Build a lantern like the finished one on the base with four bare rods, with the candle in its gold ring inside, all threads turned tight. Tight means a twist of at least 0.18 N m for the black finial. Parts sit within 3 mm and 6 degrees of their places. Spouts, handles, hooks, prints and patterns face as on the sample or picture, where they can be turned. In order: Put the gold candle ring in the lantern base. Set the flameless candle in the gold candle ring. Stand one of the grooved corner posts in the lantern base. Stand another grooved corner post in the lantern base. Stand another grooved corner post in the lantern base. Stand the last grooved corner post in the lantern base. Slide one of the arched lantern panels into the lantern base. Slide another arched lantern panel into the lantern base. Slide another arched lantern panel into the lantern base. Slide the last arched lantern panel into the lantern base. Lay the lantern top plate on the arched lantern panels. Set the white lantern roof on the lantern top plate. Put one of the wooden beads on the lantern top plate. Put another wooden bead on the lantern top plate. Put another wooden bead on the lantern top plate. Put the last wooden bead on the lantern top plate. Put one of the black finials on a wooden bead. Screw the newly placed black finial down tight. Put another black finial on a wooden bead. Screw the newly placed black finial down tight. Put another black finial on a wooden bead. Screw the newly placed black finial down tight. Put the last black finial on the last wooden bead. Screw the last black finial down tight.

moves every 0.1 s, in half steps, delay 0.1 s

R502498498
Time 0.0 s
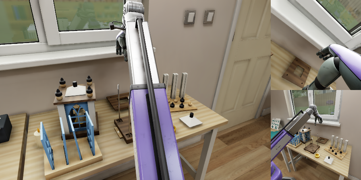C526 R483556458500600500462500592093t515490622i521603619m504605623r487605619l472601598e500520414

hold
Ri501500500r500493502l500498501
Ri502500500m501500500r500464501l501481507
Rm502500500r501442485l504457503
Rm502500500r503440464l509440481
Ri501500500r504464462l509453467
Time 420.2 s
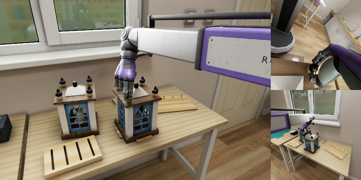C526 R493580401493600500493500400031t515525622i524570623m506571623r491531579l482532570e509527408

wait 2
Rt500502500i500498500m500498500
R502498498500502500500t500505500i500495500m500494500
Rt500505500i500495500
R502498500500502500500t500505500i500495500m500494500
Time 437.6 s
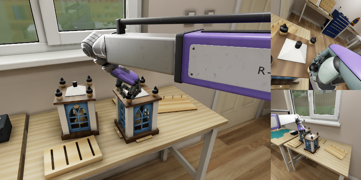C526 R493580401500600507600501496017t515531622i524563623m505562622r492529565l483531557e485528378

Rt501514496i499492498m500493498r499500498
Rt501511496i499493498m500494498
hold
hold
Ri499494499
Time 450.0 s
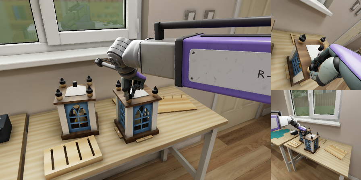C526 R493581401493600503540500592016t514531621i525562623m506562622r492528565l483531557e508528355

R502498500500534500500
R500498500500562502500
R500498500502578502500
R500498500502576500500
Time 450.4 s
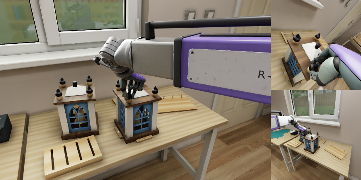C526 R493581401493600506568500573017t514531621i525563623m506562622r492529565l483531557e500528359

R500498500500548500500
R502498502500520500500t508526489i497485496
hold
R504498500500502500500
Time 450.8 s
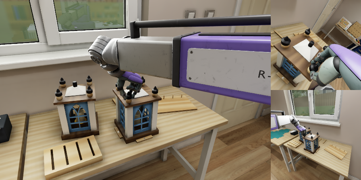C526 R493581401495600507582500557016t513531621i525562623m507562622r492529565l483531557e494528362

R502498500
R502498500500510500500t510527488
R502498500500522500500
R502498500500530500500
R502498500500534500500
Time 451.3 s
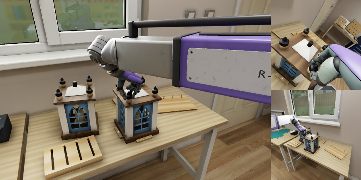C526 R493581401496600507586500552016t513531621i525562623m507562622r492529565l483531557e493528364

R502498500500536500500
R502498502500536500500
R502498502500526500500
R502498500500514500500t512527488
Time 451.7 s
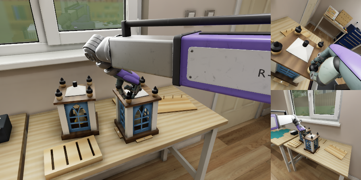C526 R493581401497600508596500529016t512531621i525561623m507562622r492529565l483531557e488528370

hold
hold
Rt509520493i497490498m499491497l501500500
R502498500500500500500t503506498i499497499m500497499r500500499l500499500
Rt500499500i500501500m500501500r500500501l500500501
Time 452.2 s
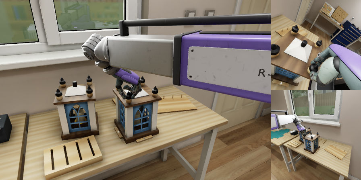C526 R493581401498600508597500526018t512530622i524562623m506563623r492529565l483531556e488528370

R502498500500498500500r500500501l500500501
R504498500500494500500t501500500i500501500m500501500r500500499
R504498500500488500500t501500500i500501500m500501500r500500499
R504498498502472500500t501498499i500503500m500503499
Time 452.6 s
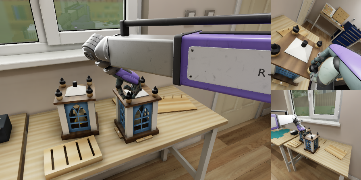C526 R493580401498600507595500530022t511528622i525563623m507564623r492529565l483531557e488528369

R502498498502452500500t502495500i500508500m500507500r500500503l500500504
R504498498500422502500t503496500i499507500m500505500r500499505l500499506
R504498500500398502500t502498501i499504500r499502509l499501509
R506498500500384500500t501501500l499501506
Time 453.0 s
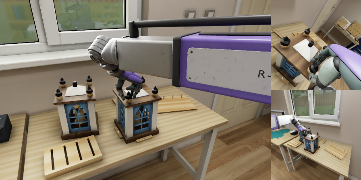C526 R493581401494600505571501570032t514523622i524571623m507570622r492529571l483531563e499528360

R504496500500382498500t501501500r499502505l500501504
R502496502500382496500t501501500r500501503l500501502
R502496502500380496500r500501503l500501502
R502496500502380494500l500501504
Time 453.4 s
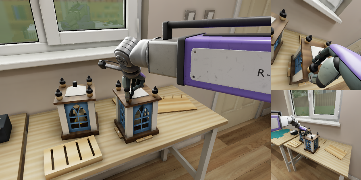C526 R493581401496600499498501600031t515525622i524571623m507570622r492531577l482532567e517528356

R502496500504382494500
R502496500506382494500
R502496502506382494500
R502496502506382496500
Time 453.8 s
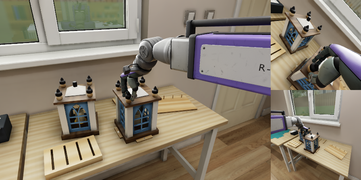C526 R494581401502600501427501568031t515525622i524571623m507570622r491532579l482532570e530527364

R502496500506388500500
R502496500504426502500
R502496500502468502500
hold
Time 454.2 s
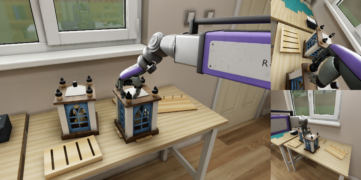C526 R494580401502600506402500522031t515525622i524571623m507570622r491532579l482532570e534527374

hold
hold
R500498500t500503500i500496500m500498500
Rt500504500i500494500m500496500
Rt500504500i500494500
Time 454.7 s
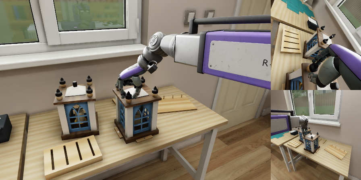C526 R493580401501600505402500522026t515527622i524567623m507568622r491532579l482532570e534527375

R500498500t500504500i500494499m500496500
Rt500504500i500498499m500496500
Rt500499500i500499500m500496501
Ri499500500m500496500
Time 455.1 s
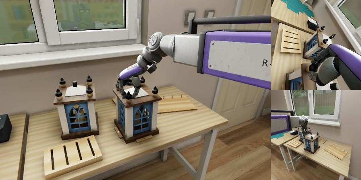C526 R493580401501600505402500522021t515529622i524565623m507564623r491532579l482532570e534527375

Rt500506498i499498499m500499499r500500499
Rt502517495i499493498m499494497r500499496l501499498
Rt502521493i499491498m499491496l501499496
Rr500499496l502499496
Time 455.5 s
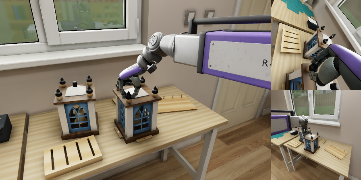C526 R493580401501600505402500522018t515531622i524564623m506563622r492531576l482532568e534527375

R502498500500502500500t502519493i498490498r500499496l502499496
R502498500498508500500m500491496r500499496l501500496
R502498498498514502500t502520492i498489497r500499496l501499496
R502498498498522502500t503521492r500499496l501499496
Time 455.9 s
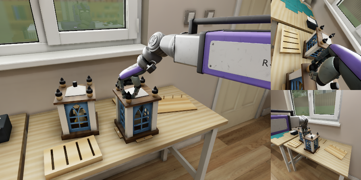C526 R493580401502600505403500525017t514531622i523564623m506562622r492530572l483531563e534527374

R502500498498530502500m499490496r500499496l501500496
R500500500498536500500t505523491i499489497r500499496
R500500500498536500500t506524490i499489497m499488495r500499496
R500500500498536502500t508526489i498488497m499487495r500500496l500500498
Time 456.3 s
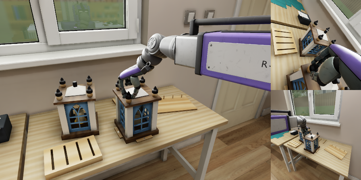C526 R493580401502600502412500547016t511531621i524562622m506563622r492528568l484531558e533527369

R502500500498534502500r500500496
R502498500500522502500t511526489m500487494
R502498500500510500500m500486494r500500497
hold
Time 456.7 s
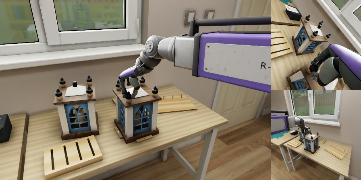C526 R493580401501600502420500560016t509532621i524562623m506563623r492528565l484531556e532527366

Rt513526488
R502500500
Rt514527488
hold
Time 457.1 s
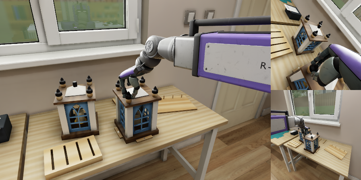C526 R493580401501600501420500560016t509532621i524562623m506563623r492528564l483531556e532527366

R500502500
Rt515527488i497488496
hold
hold
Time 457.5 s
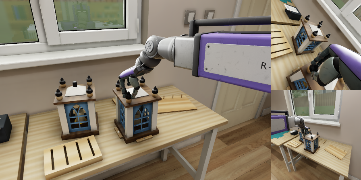C526 R493581401501600502420500560016t510531621i523562622m506563623r492528564l483531556e531527366

R502500500500514500500
R502500500498526502500
R502500500498524502500t515527487
hold
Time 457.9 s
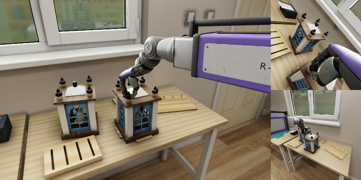C526 R493581401500600501427500569016t511532621i523562622m506563623r492528564l483531556e531527364

hold
hold
R502498500t509514495i499493498m500493497r500500499
Rt499500500i500499500m500501500r500500499
Rt500499500i500501500r499500500
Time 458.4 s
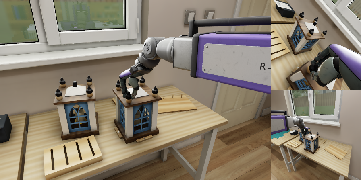C526 R493580401500600500428500569018t511531621i524563623m506564623r492528565l484531556e531527364

R502498498r499500500
Rt501500500i500501500m500501500r500500499
R502494500t501499500r500500499
R502482500t502495500i500505500m500505500r501500500l500500501
R502466500500502500500t504491500i500510500m500508500r500501506l499500505
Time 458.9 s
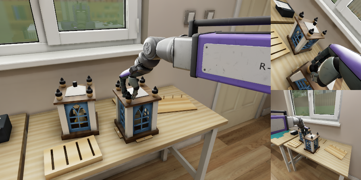C526 R493580401500600500428500570022t510529621i524565623m506566623r492528565l483531556e530527364

R502450498500510500500t504490500i500512500m500510500l500499507
R502442498500520500500t503490500i500512500m500510500l500501509
R504440496500540500500i500507500r499501504l499502507
R506446494500556500500i500503500l499502506
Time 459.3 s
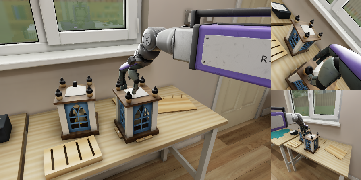C526 R493570401501600500435500576047t515517621i524579623m506578623r492529572l483530564e529518361

R508454488500566500500r499501503l500501505
R508458486500566500500i500499500r500501503
R510464480500566498500r500501503l500501502
R512468478500568498500l500501502
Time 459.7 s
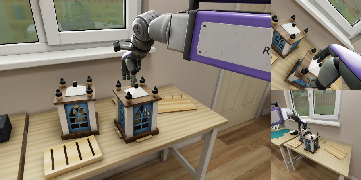C526 R494561398500600500474500596050t515515621i524580623m506580623r491531577l482532569e521511354

R516474472502568498500
R518478470502568500500
R518484466500564500500
R518490464498560498500
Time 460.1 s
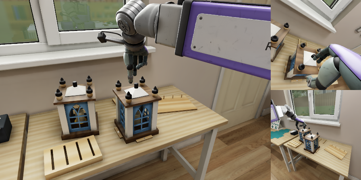C526 R497557393500600501519499598050t515515621i524580623m506580623r491531578l481532570e513508348

R516494470498546498500
R514498478498534498500
R508498488
R504500494500506500500
